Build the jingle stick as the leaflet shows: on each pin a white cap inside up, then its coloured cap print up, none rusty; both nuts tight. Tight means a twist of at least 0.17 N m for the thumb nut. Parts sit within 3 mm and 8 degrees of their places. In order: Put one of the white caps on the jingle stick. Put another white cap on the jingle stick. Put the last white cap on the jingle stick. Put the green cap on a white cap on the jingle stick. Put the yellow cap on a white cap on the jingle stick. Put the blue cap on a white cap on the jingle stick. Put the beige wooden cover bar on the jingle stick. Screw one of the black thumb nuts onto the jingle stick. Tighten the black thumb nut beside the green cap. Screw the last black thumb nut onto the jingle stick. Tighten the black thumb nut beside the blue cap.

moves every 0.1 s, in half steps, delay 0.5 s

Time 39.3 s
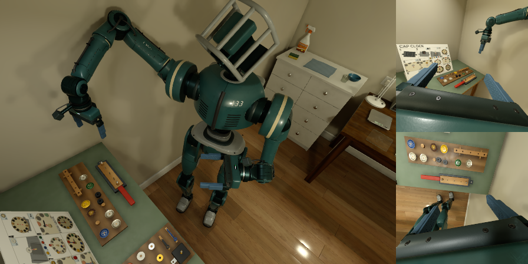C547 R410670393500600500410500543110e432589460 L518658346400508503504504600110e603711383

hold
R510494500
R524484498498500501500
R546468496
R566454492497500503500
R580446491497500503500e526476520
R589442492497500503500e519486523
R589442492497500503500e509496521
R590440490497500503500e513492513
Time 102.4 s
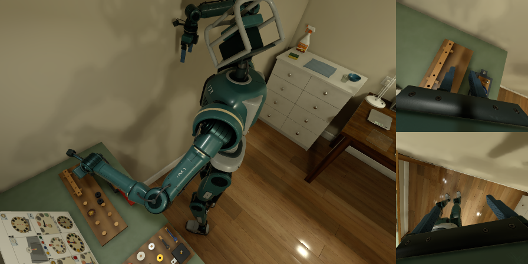C547 R500641512493600505529498596110e573581538 L386724377453580537560499580033e482678330

L500518500
hold
L500502500
hold
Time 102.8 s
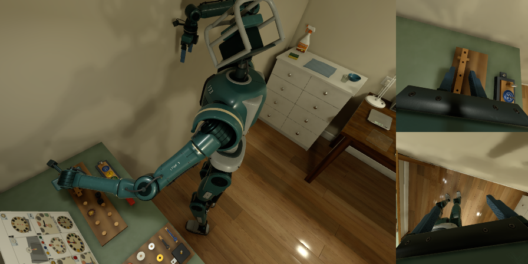C547 R500641512493600505529498596110e573581538 L376731371457579544571499570033e474676340

hold
L500508503500500500495
L501518504
L501522504
L500520503
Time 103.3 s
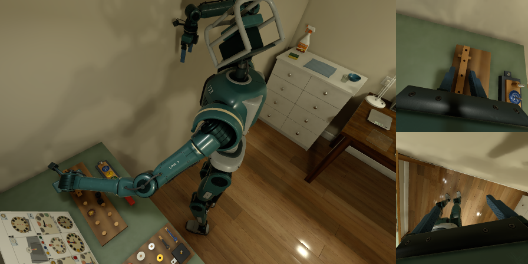C547 R500641512493600505529498596110e573581538 L376733370457579545572499570033e473677342

L498514501
L500508500
hold
hold
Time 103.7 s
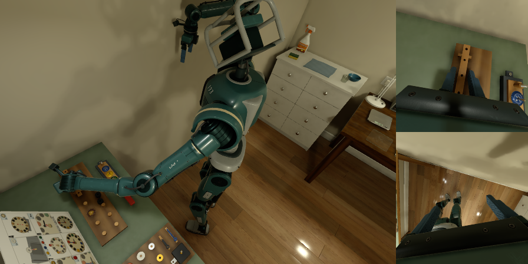C547 R500641512493600505529498596110e573581538 L376736371457579545572499570028e473677343

hold
L500500500498498501481
hold
L500500500500500500500
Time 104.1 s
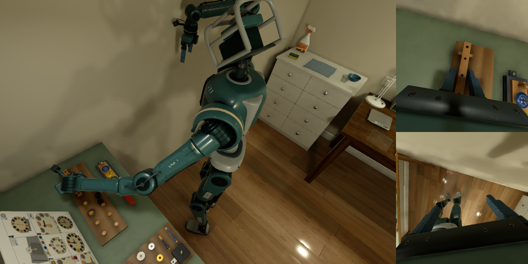C547 R500641512493600505529498596110e573581538 L376738371457579545572499570028e473678344

hold
hold
hold
L500486500
L500468500
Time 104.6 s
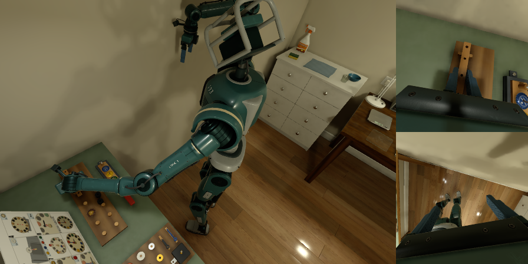C547 R500641512493600505529498596110e573581538 L376738371457579544571500570018e473678344

L508446501
L522434508e524496457
L547442516e541504443
L573460526
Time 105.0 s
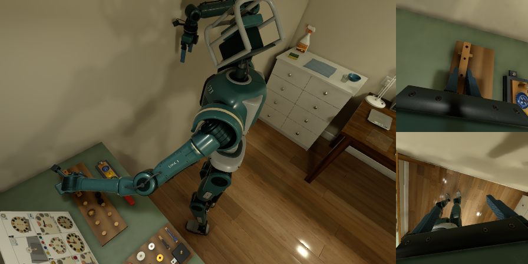C547 R500641512493600505529498596110e573581538 L376738371457579544571500570017e473678344

L589482533
L593494535502500499500
L593500535
L595504533
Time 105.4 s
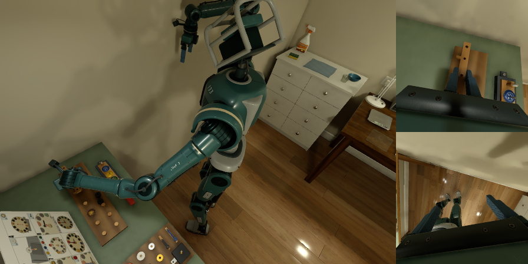C547 R500641512493600505529498596110e573581538 L378728372457579544571500570017e476677338

L588510531
L574520527502500499500
L548528518
L519532508
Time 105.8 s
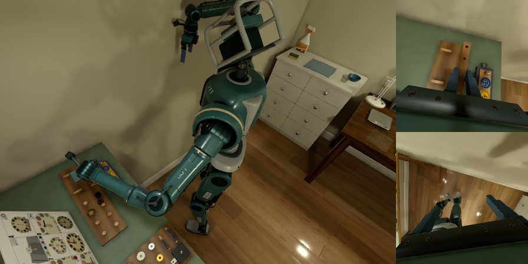C547 R500641512493600505529498596110e573581538 L396723379456579544571500571017e490677322

L505522503
L500510500
hold
L500500500
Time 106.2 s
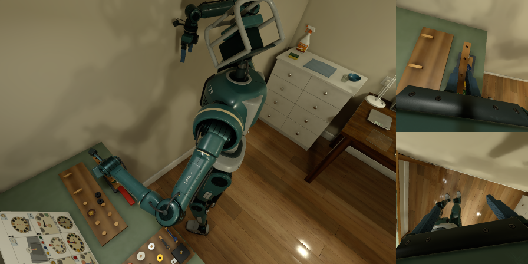C547 R500641512493600505529498596110e573581538 L413725385456579544571500571017e498676316

hold
hold
hold
L499502498
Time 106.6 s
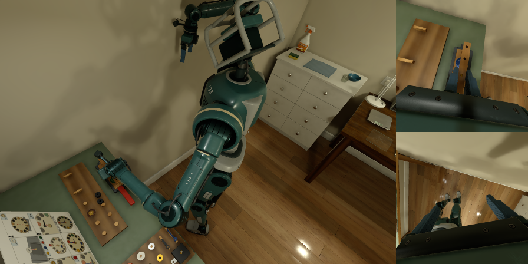C547 R500641512493600505529498596110e573581538 L415729385457579544571499571017e499677316

L499506498
L499510498500498500500
L500510500
L500508500
L500510500
L500512500
L500512500
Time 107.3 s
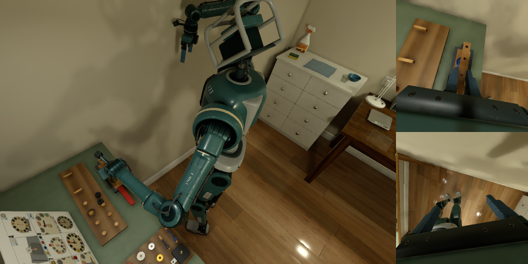C547 R500641512493600505529498596110e573581538 L414730385457579544571499571017e499678317

L500510500
L500510500500500500510
hold
hold
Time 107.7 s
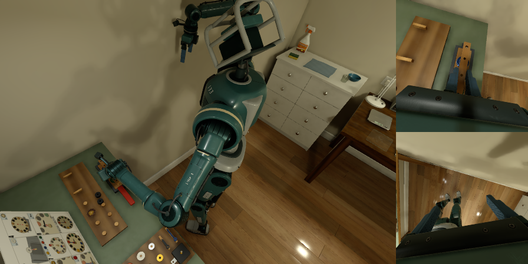C547 R500641512493600505529498596110e573581538 L414732385456579544570499571017e499679317

hold
hold
hold
L500482500
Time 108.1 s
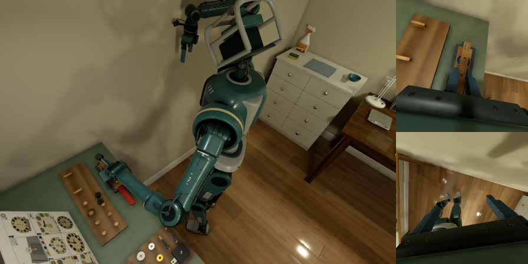C547 R500641512493600505529498596110e573581538 L415734385456579543570500571024e499679318

L500466497499500498500
L499454486494494492500
L500458469490488485511
L499472452487484477500
L500490440484482474500
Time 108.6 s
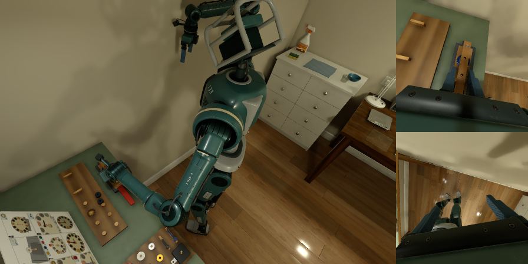C547 R500641512493600505529498596110e573581538 L414733385456579544570499571027e499679317

L499500436483480473500
L499506433481480474500
L499508433481480474500
L499510433483480473500
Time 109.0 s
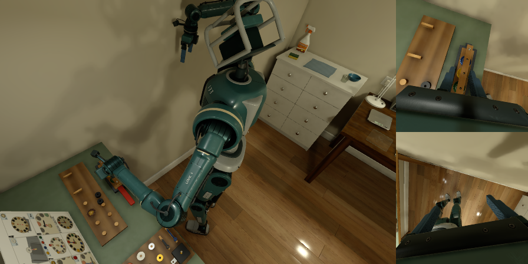C547 R500641512493600505529498596110e573581538 L414725379462585535564497576038e497674315

L498512434483480473500
L499518436484480474500
L500528446483482476500
L499536457484484477500
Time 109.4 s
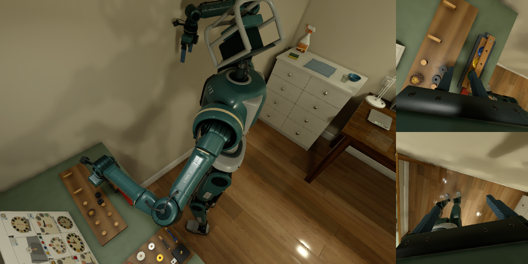C547 R500641512493600505529498596110e573581538 L415725367473594521554496584038e494671315

L498538476490488485500
L501534492495494494500
L502522499
hold
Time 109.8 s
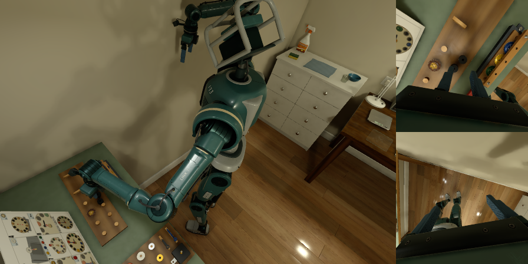C547 R500641512493600505529498596110e573581538 L415729352492600506539497592038e488671319

L500502500500500500500
hold
hold
hold
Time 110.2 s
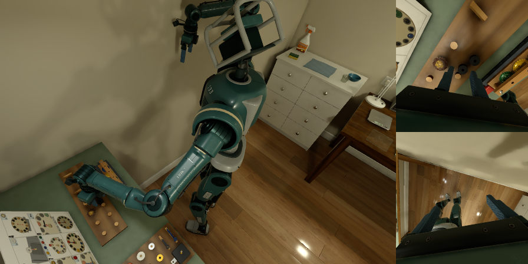C547 R500641512493600505529498596110e573581538 L415736349500600501533499594038e485673323

L498506504500500500496
L498512507
L498518504
L498518501
L500514500
hold
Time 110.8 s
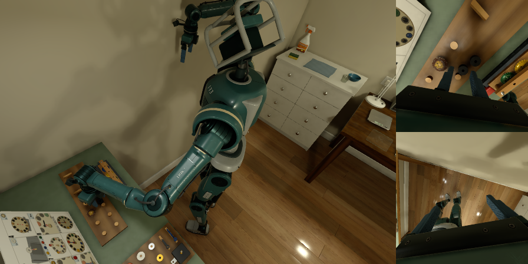C547 R500641512493600505529498596110e573581538 L415737349500600501533499594034e485673323

L500502500
L500502500500500500484
hold
L500500500
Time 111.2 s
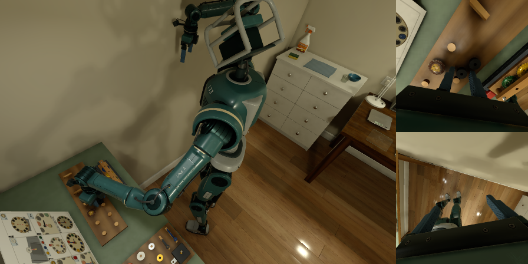C547 R500641512493600505529498596110e573581538 L414740350500600501533499594034e485675324

hold
hold
hold
L500482500500500500493
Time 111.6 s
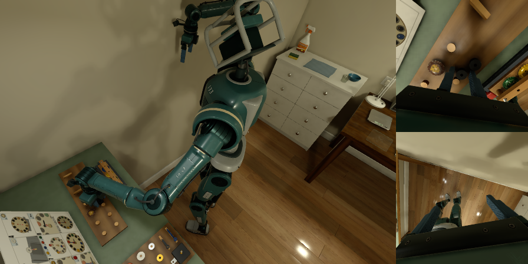C547 R500641512493600505529498596110e573581538 L414741350500600501533500594025e485675325

L500466500500498500504
L500450500500488500500
L503446500500476500500
L505442506500468500500e502492493
L510444515500466500500
